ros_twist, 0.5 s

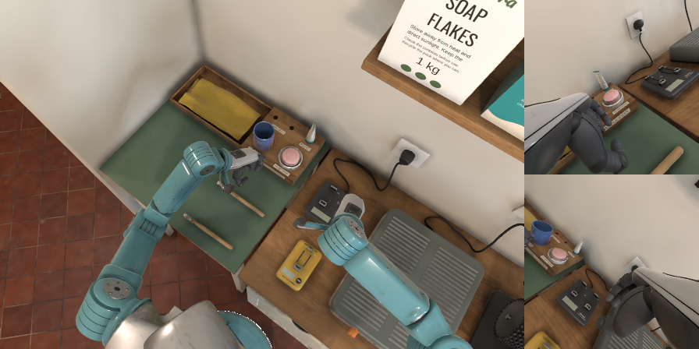R 519 -60 234, 0 0 -100, 100 0 0, 30, tips 15 24 124, 21 69 126, 4 69 125. L 543 210 88, -3 -27 -96, -98 18 -2, 17, tips 16 -23 106, 17 -67 108, 6 -44 74. Base. Camera 199 -21 1106, 33 19 -92, 55 -83 3

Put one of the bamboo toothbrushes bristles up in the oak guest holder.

right_twist: {linear: {x: 0.000, y: 0.000, z: 0.000}, angular: {x: 0.00, y: 0.00, z: 0.00}}
right_gripper: {position: 0.030}
right_thumb: {thumb_x: 0.000, thumb_y: 0.000, thumb_z: 0.000}
right_index: {index_x: 0.000, index_y: 0.000, index_z: 0.000}
right_middle: {middle_x: 0.000, middle_y: 0.000, middle_z: 0.000}
left_twist: {linear: {x: -0.088, y: 0.031, z: -0.067}, angular: {x: -0.23, y: 0.05, z: 0.22}}
left_gripper: {position: 0.011}
left_thumb: {thumb_x: -0.001, thumb_y: -0.005, thumb_z: -0.002}
left_index: {index_x: 0.002, index_y: 0.009, index_z: -0.003}
left_middle: {middle_x: 0.000, middle_y: 0.000, middle_z: -0.003}
cmd_vel: {linear: {x: 0.000, y: 0.000}, angular: {z: 0.000}}
